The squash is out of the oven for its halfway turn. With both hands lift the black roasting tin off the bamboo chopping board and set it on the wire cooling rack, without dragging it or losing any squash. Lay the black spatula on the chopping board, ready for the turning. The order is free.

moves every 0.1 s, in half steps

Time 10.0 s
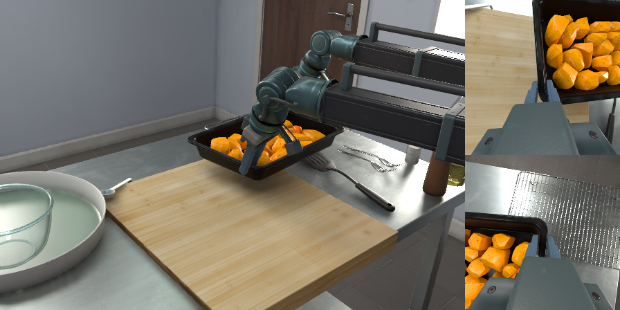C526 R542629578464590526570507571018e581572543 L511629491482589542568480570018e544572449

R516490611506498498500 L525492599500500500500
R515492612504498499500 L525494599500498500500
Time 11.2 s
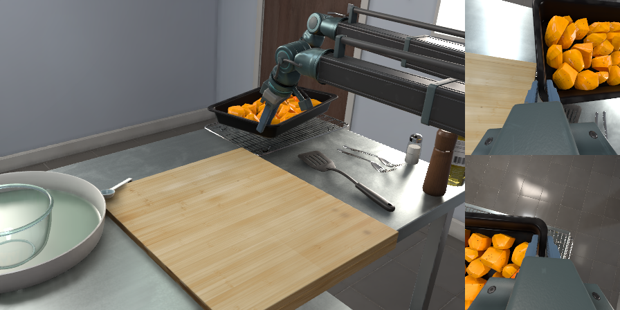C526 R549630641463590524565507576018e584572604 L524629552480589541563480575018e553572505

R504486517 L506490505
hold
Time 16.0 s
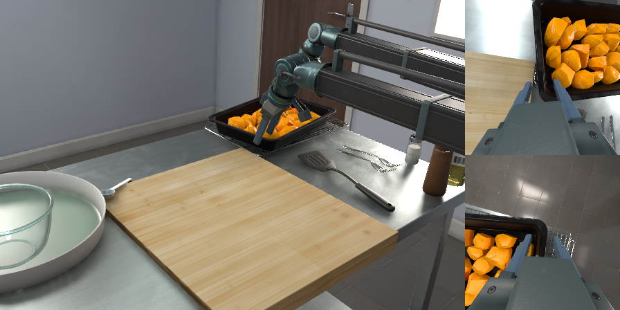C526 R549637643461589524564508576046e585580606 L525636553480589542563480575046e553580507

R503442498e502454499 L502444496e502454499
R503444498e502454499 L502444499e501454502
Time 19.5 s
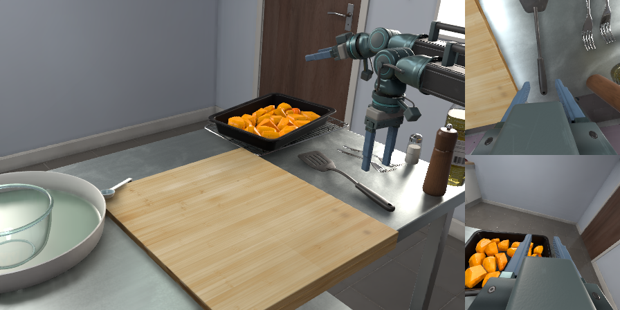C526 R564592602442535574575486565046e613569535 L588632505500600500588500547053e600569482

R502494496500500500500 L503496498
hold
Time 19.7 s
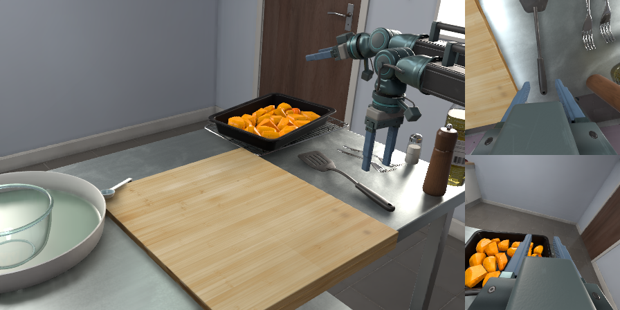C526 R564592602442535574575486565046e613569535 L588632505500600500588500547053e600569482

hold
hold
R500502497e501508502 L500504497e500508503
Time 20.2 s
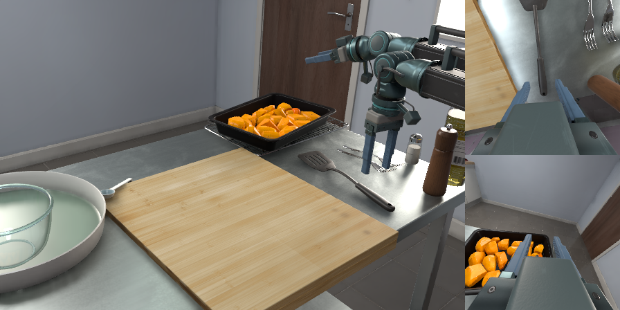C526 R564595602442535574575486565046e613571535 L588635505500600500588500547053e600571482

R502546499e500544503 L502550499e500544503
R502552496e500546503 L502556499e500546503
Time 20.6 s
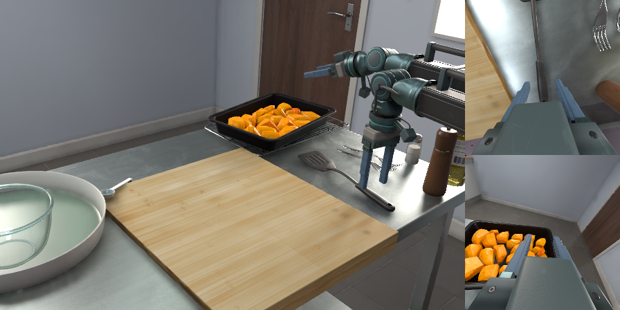C526 R564606602443536573575486565046e613581535 L588645505500600500588500547053e600581482

R500532497e502544499 L500542497e500544503
R500516497e502526499 L502524499e500526503
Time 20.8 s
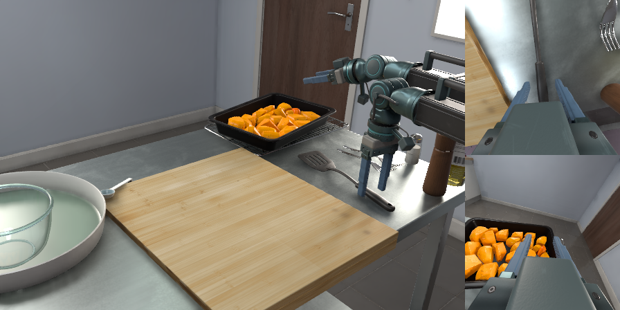C526 R564610602442535574575486565046e613586535 L588650505500600500588500547053e600586482

R503500498
hold
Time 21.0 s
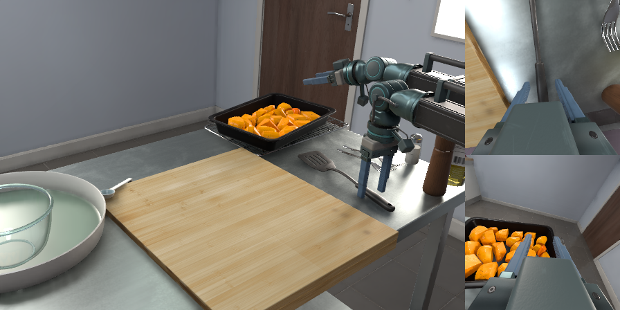C526 R564609602442535574575486565046e613587535 L588650505500600500588500547053e600587482

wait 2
R500496497 L500496497500500500492
L498496497500500500460
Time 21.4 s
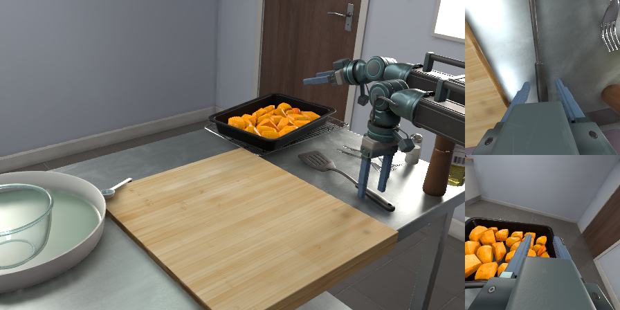C526 R564609602442535574575486565046e613587535 L588650505500600500588500547053e600587482

L497496495500500500460
L498496497500500500460
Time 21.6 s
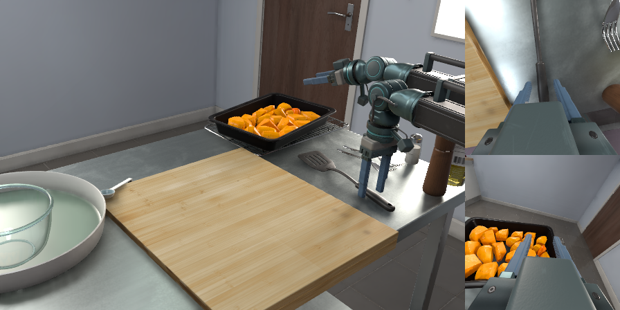C526 R564609602442535574575486565046e613587535 L587650505500600500588500547046e600587482

L500496497500500500461
hold
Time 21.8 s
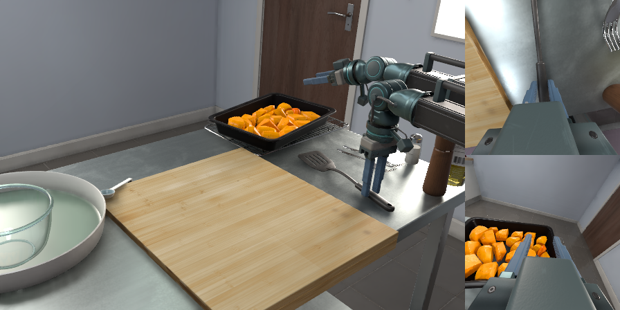C526 R564609602442535574575486565046e613587535 L587650504500600500588500547022e600587482

hold
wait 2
R502490499 L500492497
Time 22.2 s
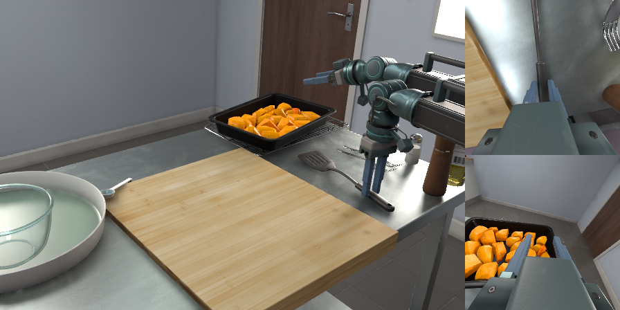C526 R564609602442535574575486565046e613587535 L587650504500600500588500547022e600587482

R502476499e501482502 L500478497e500482503
R502460499e500466500 L502462499e501466502
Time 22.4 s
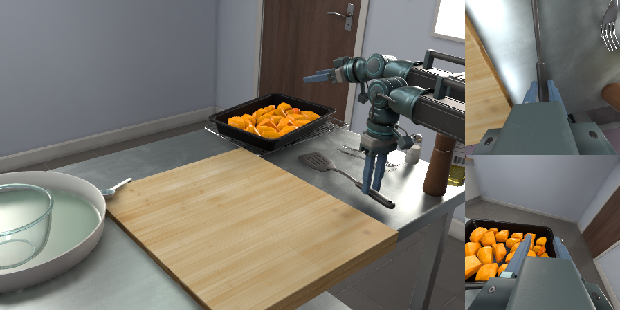C526 R564607602442535574575486565046e613586535 L587648504500600500588500547022e600586482

R502448496e500458500 L502450499e501458502
R502446496e500454500 L502448499e501454502
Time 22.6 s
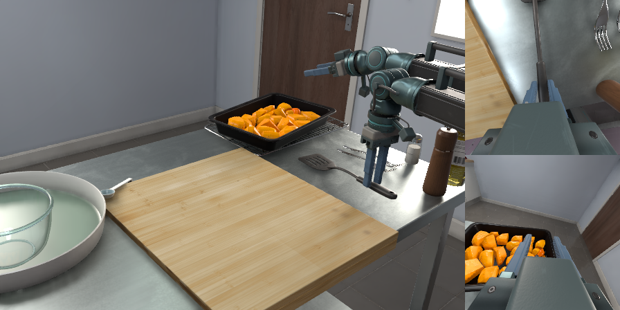C526 R564602602442535574575486565046e613581535 L587642504500600500588500547022e600581482

R500456497e500460500 L500456497e500460500
R502472499e500474503 L500472497e500474500
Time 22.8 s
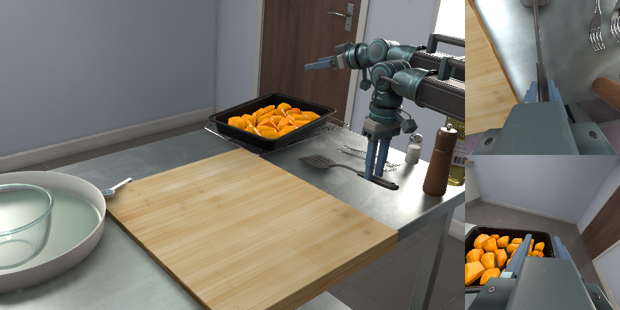C526 R564598602442535574575486565046e613576535 L587638504500600500588500547022e600576482

hold
hold
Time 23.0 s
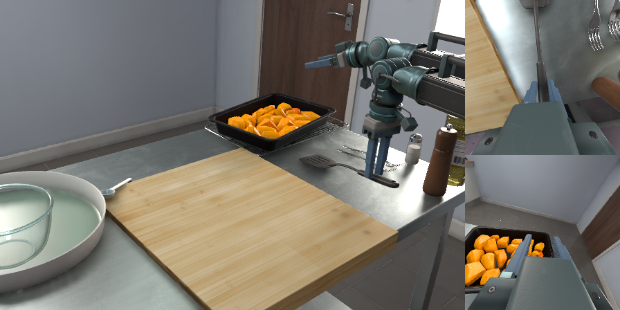C526 R564597602442535574575486565046e613575535 L587638504500600500588500547022e600575482

R500496497
hold
hold
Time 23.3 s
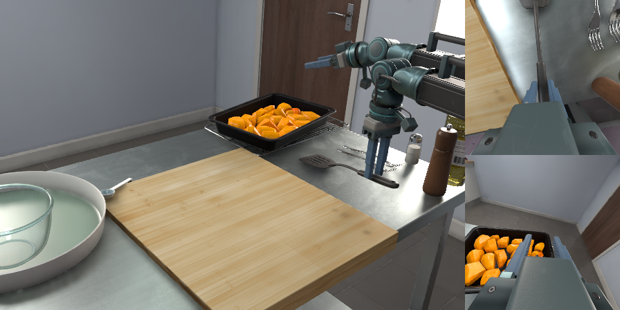C526 R564598602442535574575486565046e613575535 L587638504500600500588500547022e600575482

L488496489
L468496476
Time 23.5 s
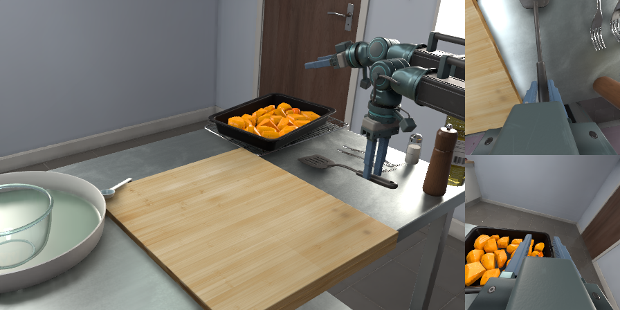C526 R564598602442535574575486565046e613575535 L586638504500600500588500547022e599575481

L444496458
L423496446
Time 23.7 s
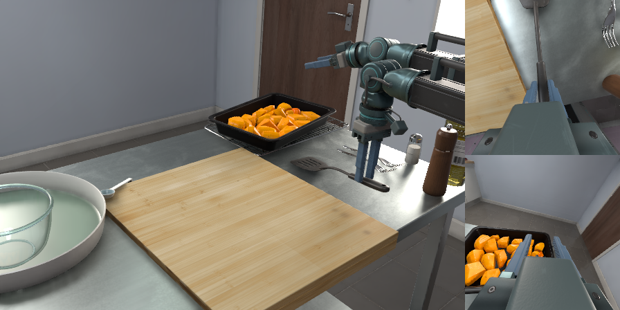C526 R564597602442535574575486565046e613575535 L578638498500600500588500547022e594575478

L409496439
L403496434498498501500
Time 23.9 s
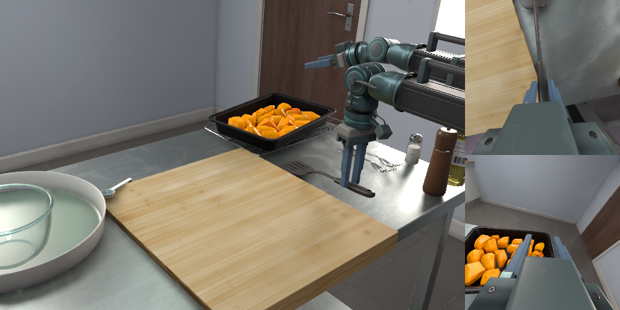C526 R564597602442535574575486565046e613575535 L568638492500600500588500547022e585575472

L400496431
L398496430
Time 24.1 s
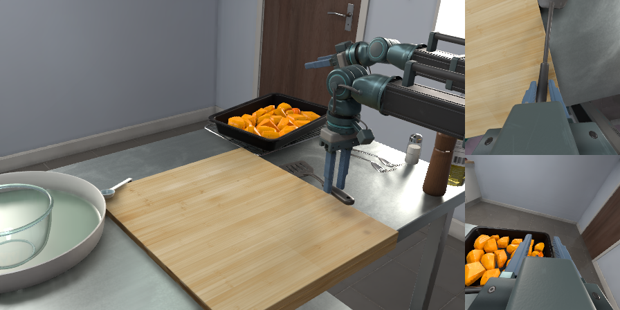C526 R564598602442535574575486565046e613575535 L558638485501600500589499546026e576575467

L396496428
L394496425
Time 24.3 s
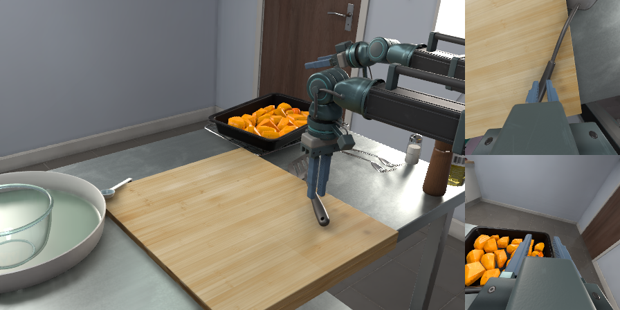C526 R564597602442535574575486565046e613575535 L546638477501600500588499547008e566575461

L398496430
L417496443
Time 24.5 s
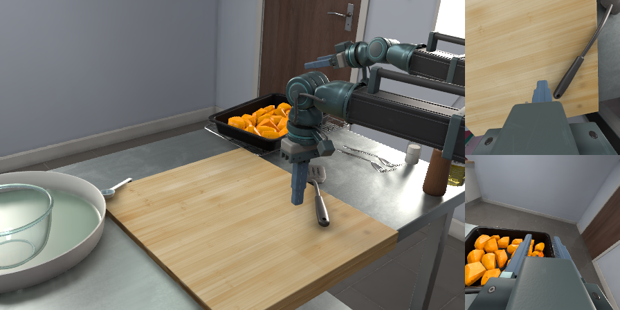C526 R564597602442535574575486565046e613575535 L535638470500600500588500548000e557575455

L457496469
hold
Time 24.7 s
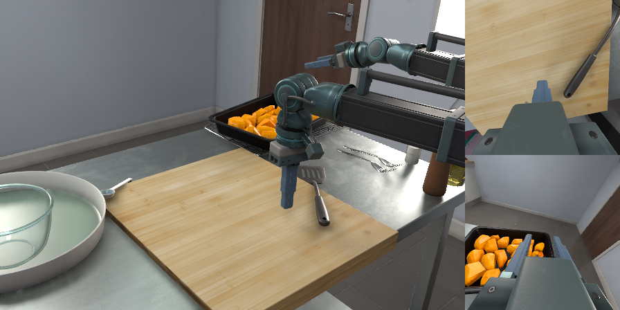C526 R564597602442535574575486565046e613575535 L532638468500600500588500548000e552575452

hold
L509496503500506500515
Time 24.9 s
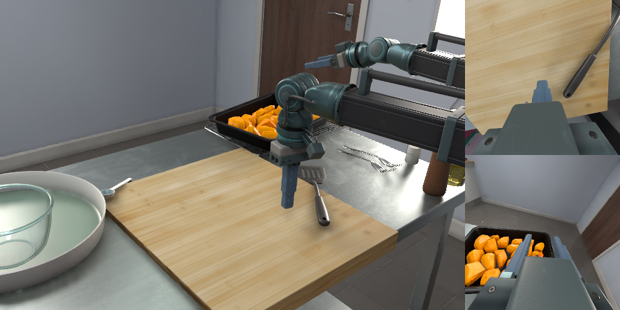C526 R564597602442535574575486565046e613575535 L532638468500600499588500548000e552575452

L520496511500514500530
L537496521500524500500
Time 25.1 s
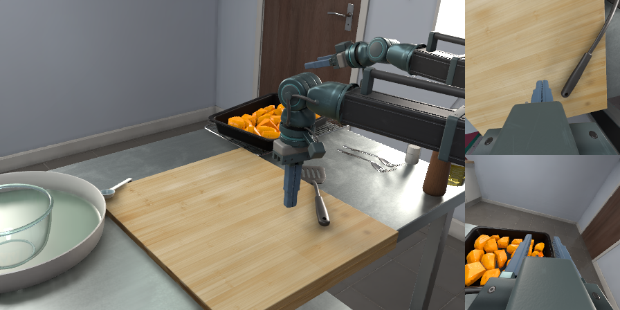C526 R564597602442535574575486565046e613575535 L535638470500600499591500542008e553575453

L549496529500534500540
L556496534502540499530
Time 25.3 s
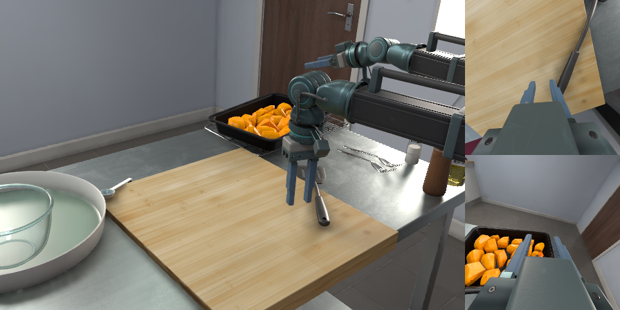C526 R564597602442535574575486565046e613575535 L540638473500600499596500529036e558575456

L560496536503542500523
L556496534501540502500
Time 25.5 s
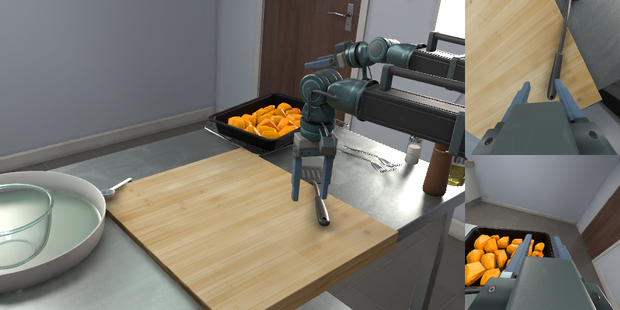C526 R564598602442535574575486565046e613575535 L546638478500600500599500513052e563575459

L551496531500536500500
L538496523500526500500
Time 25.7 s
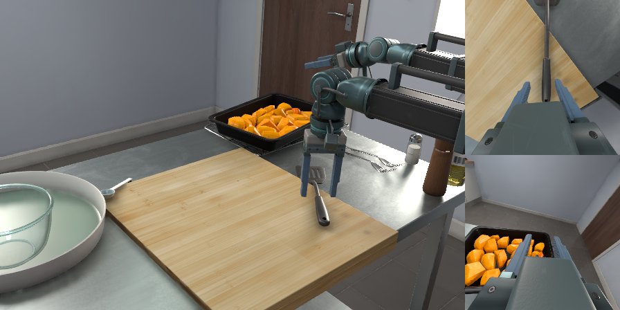C526 R564597602442535574575486565046e613575535 L551638481500600500600500501052e568575462

L524496513500516500500
L511496505502508499500
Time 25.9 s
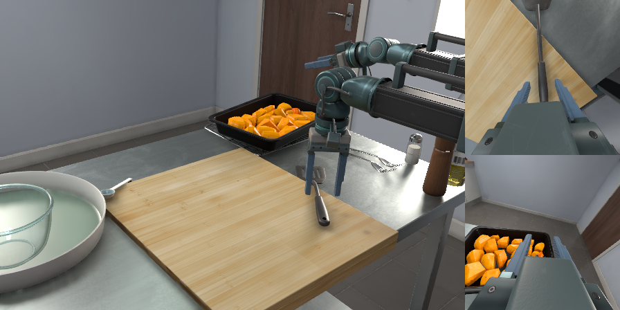C526 R564597602442535574575486565046e613575535 L553638482500600499600500496052e570575463

hold
hold
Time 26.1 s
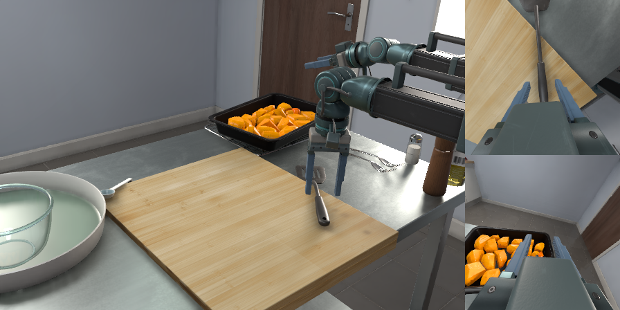C526 R564597602442535574575486565046e613575535 L553638482500600500600500495052e570575463

hold
L503498498
R502506499e500510500 L503508498e501510502
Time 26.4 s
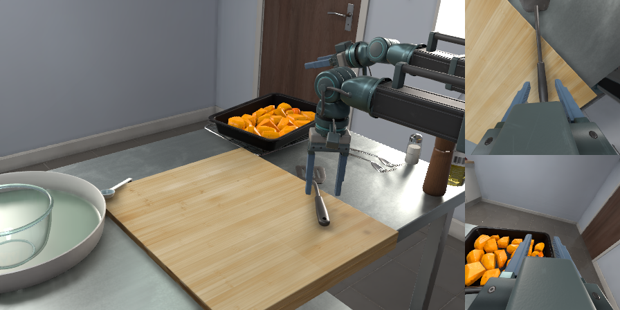C526 R564597602442535574575486565046e613575535 L553638482500600500600500496052e570575463

R502522499e500526500 L502522499e501526502
R500534497e500538500 L502536499e501538502
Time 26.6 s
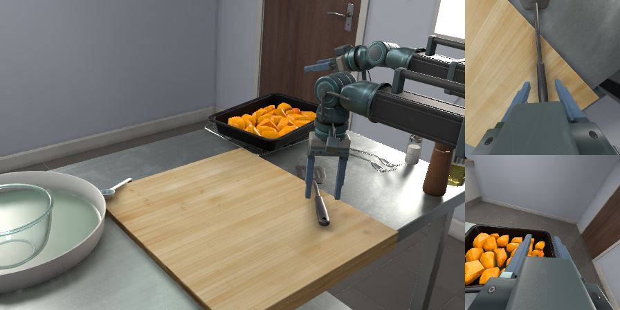C526 R564600602442535574575486565046e613578535 L553640482500600500600500496052e570578463

R502534496e500538500 L500536497e501538502
R502524496e500528500 L500526497e501528502
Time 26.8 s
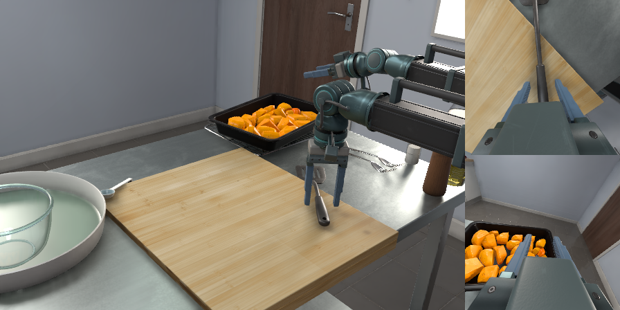C526 R564605602442535574575486565046e613582535 L553646482500600500600500496052e570582463

hold
hold
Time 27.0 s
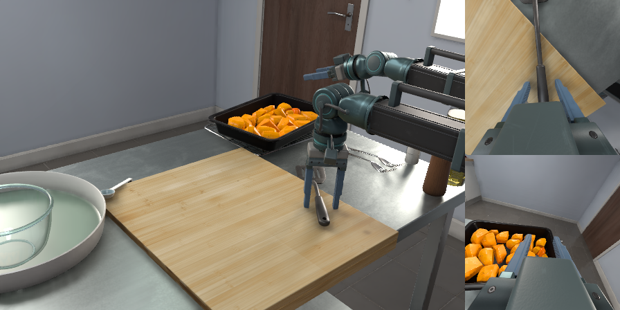C526 R564606602442535574575486565046e613584535 L553647482500600500600500496052e570584463

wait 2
L502496499500500500460
L502496499500500500460
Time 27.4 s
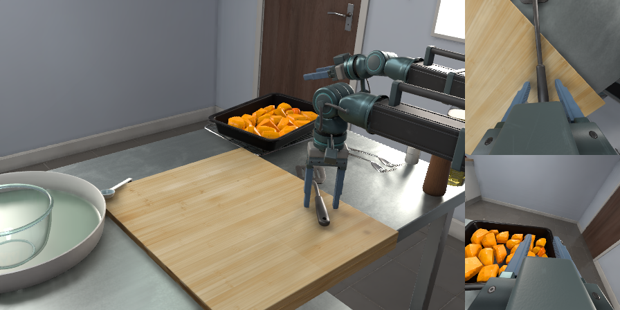C526 R564606602442535574575486565046e613583535 L553646482500600500600500496052e570583463

L503496498500500500460
hold
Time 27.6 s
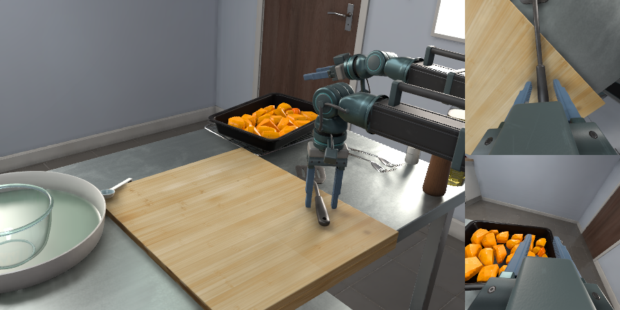C526 R564606602442535574575486565046e613583535 L553646482500600500600500496038e570583463

L500496497500500500462
hold
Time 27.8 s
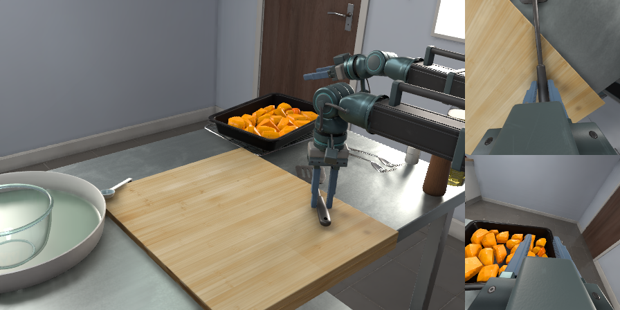C526 R564606602442535574575486565046e613583535 L553646482500600500600500496022e570583463

hold
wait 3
R502492499 L502494499
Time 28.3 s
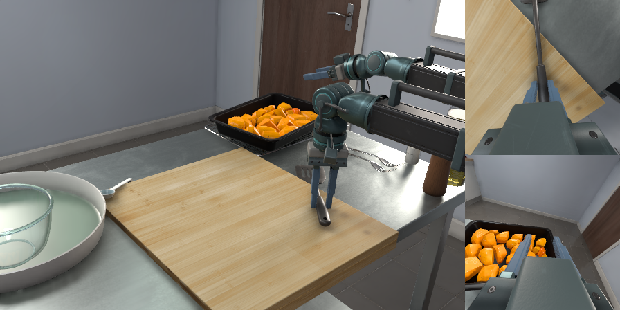C526 R564606602442535574575486565046e613583535 L553646482500600500600500496021e570583463

R502482499e501486502 L502484499e503486500
R503466498e501470502 L503468498e503470500
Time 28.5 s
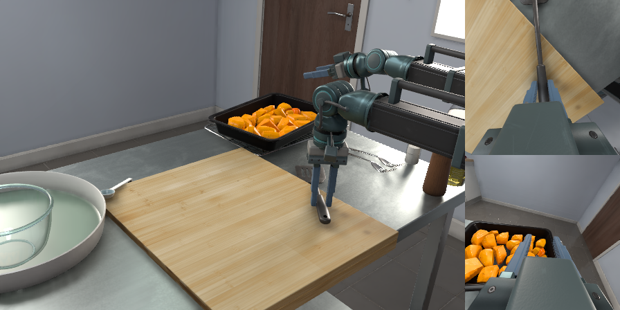C526 R564604602442535574575486565046e613582535 L553645482500600500600500496021e570582464

R502452496e502460499 L503454498e502460499
R502448496e500454500 L503448498e502454499
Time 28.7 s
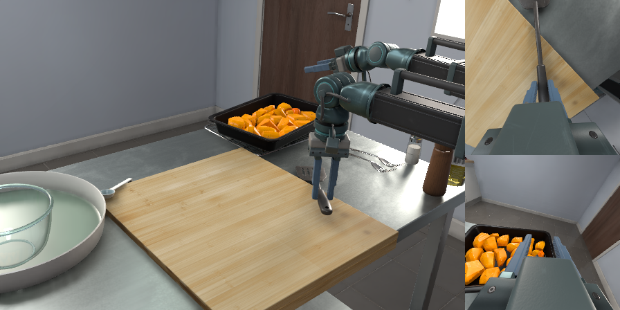C526 R564599602442535574575486565046e613578535 L553640482500600500600500496022e570578463

R502454499e500460500 L502456499e502460499
R502470499e501474502 L500470497e502474499
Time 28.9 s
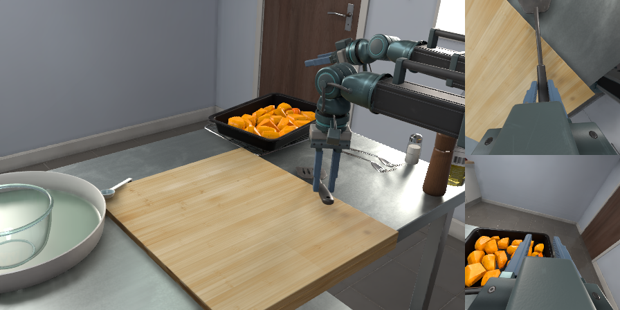C526 R564595602442535574575486565046e613573535 L553635482500600500600500496021e570573464

hold
hold
